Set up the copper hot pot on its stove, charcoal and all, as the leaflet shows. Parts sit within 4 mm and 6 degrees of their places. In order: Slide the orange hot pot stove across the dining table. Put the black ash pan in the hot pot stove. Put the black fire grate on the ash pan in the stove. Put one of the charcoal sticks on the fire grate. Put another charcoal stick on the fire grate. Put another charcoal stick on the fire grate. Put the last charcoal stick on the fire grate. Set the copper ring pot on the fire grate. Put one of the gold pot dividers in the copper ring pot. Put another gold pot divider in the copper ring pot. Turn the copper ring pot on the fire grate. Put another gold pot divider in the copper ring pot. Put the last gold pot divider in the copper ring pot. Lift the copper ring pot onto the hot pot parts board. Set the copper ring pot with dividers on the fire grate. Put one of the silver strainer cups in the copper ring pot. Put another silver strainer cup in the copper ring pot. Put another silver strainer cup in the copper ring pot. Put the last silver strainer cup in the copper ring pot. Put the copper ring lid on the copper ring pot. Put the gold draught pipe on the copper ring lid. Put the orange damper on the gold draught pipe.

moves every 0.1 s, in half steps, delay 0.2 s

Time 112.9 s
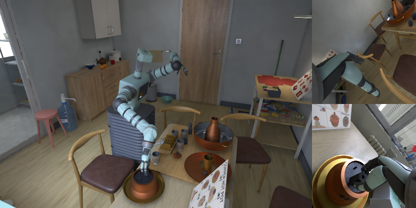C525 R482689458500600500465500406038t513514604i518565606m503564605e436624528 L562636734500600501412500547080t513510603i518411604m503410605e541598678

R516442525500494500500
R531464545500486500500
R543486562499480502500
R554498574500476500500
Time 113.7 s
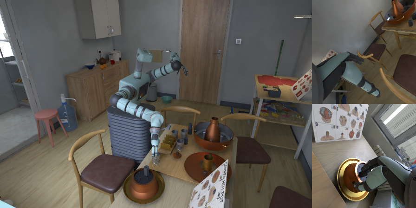C525 R498681480499600499489499401038t513514604i518565606m503564605e433618530 L562636735500600501412500547080t513510603i518411604m503410605e541598678

R561506585503474500500
R561508585503474500500
R561506585500474500500
R561506585500474500500
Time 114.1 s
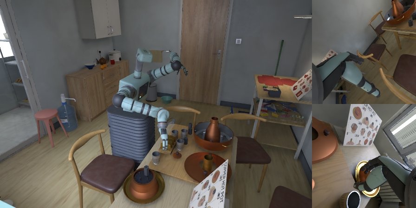C525 R514684501499600499511500401038t513514604i518565606m503564605e438618530 L562636735500600501412500547080t513510603i518411604m503410605e541598678

R561506585501474498500e552502505
R561506585501476498500
R561506585501476498500
R559508584503474500500
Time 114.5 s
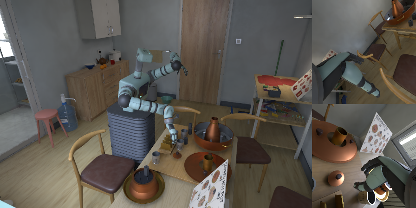C525 R526685517500600499527499404038t513514604i518565606m503564605e448619530 L562636735500600501412500547080t513510603i518411604m503410605e541598678

R559508584502474501500
R559506584500474500500
R560508582501474498500
R559510581501474498500
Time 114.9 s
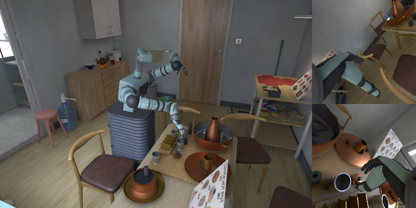C525 R542688537499600500548500412038t513514604i518565606m503564605e461621533 L563636735500600501412500547080t513510603i518411604m503410605e541598678

R546518568501480498500e556514523
R530534546501486498500
R518542526500492497500
R507542511498496499500
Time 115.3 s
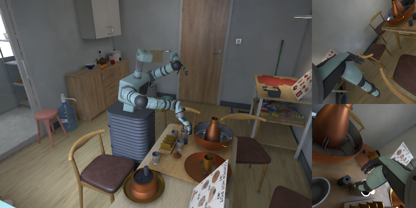C525 R551693550499600500559501419038t513514604i518565606m503564605e472625537 L563636735500600501412500547080t513510603i518411604m503410605e541598678

R500528503
hold
hold
R497496500
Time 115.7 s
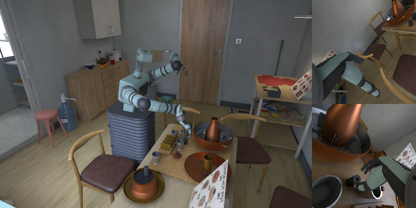C525 R552700551500600500560500420038t513514604i518565606m503564605e475629538 L563636735500600501412500547080t513510603i518411604m503410605e541598678

R497498500
R497502500
R497510498503500500500
R495520496
R497526498
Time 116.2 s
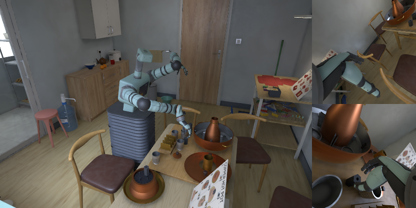C525 R552701551500600500560500420038t513514604i518565606m503564605e474630538 L563636735500600501412500547080t513510603i518411604m503410605e541598678

R497524500
R497520500
R499512502
hold
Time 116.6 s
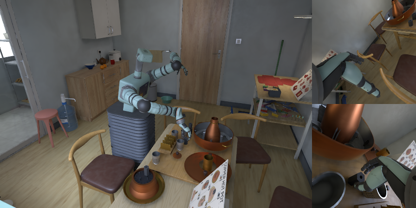C525 R551707550500600501560501420038t513514604i518565606m503564605e475633538 L563636735500600501412500547080t513510603i518411604m503410605e541598678

hold
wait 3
R498498499
hold
hold
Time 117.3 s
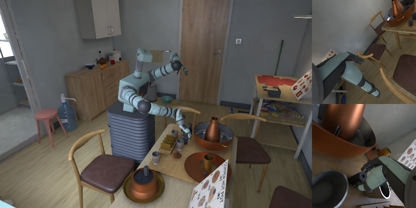C525 R551708550500600501560501420038t513514604i518565606m503564605e475634538 L563636735500600501412500547080t513510603i518411604m503410605e541598678

R497496500
hold
Rt500504500i500497500m501498500
Rt500506500i500495500m501496500
Ri500494500m500496500
Rt500505500i500494500m500496500
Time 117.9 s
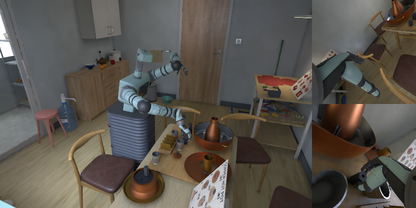C525 R551708550500600501560501420031t513518605i518561606m504562605e475634538 L563636735500600501412500547080t513510603i518411604m503410605e541598678

Rt500504500i500494500m500496500
Rt500504500i500494500m500496500
Rt500499500i500499500m500496501
Rt500501499i500498499m500501500
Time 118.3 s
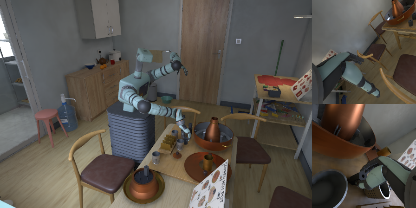C525 R551708550500600501560501420024t513521605i518557606m504558605e475634538 L563636735500600501412500547080t513510603i518411604m503410605e541598678

Rt500507498i500494498m500500499
Rt501513497i499491498m500498499
Rt501516496i499489497m500496498
Rm500496499
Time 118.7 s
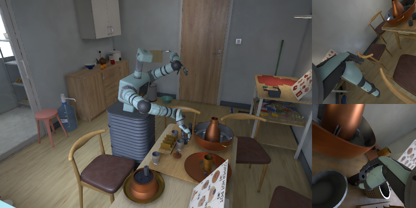C525 R551708550500600501560501420023t512521604i518556606m503558605e475634538 L563636735500600501412500547080t513510603i518411604m503410605e541598678

hold
hold
R497478500t502514497
R496454499
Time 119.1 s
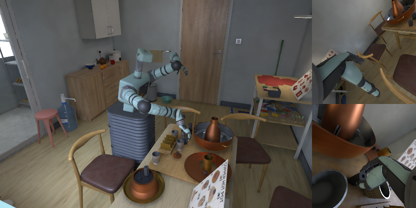C525 R551708550500600501560501420022t512522604i517556606m503557605e475634538 L563636735500600501412500547080t513510603i518411604m503410605e541598678

R492430491
R485416481
R474420465
R462438448e448464482
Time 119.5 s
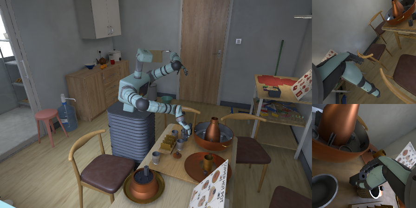C525 R549693547500600501560500420022t512522605i517556606m503557605e470627536 L563636735500600500412500547080t513510603i518411604m503410605e541598678

R453458430
R446472420
R442478415
R439482415499498502500
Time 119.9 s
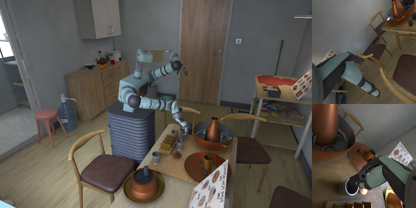C525 R538685531500600501560501420022t512522605i517556606m503557605e455621531 L563636735500600501412500547080t513510603i518411604m503410605e541598678

R441482416
R442482415
R444480416
R443480417
